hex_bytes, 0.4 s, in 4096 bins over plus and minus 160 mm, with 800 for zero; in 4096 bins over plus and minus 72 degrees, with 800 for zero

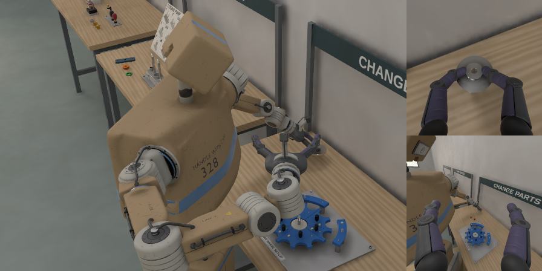R 145 727 1072, 13 7 99, 99 -2 -13, 126, tips 0 -74 146, 0 74 147. L 374 1297 1844, 73 68 5, 6 1 -100, 26, tips 0 21 145, 0 -21 146. Base. Camera 1365, -4 55 84, 100 7 0

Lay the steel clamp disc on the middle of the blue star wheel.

80080080080080080000080080080080080080084DAD06517268008C3E98800800800800800800800800800
